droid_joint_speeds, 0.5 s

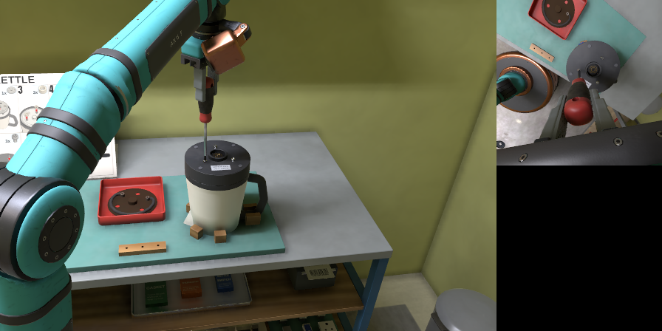R joints 56 0 75 0 104 101, 379 -473 391, 0 -1 -100, 39 -92 1, 31. Base. Camera -412 10 811, 67 -51 -54, -57 -82 7

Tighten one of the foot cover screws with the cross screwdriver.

[0.00, 0.01, -0.04, -0.01, 0.03, 0.81, 0.80, 0.000, 0.000, 0.000]
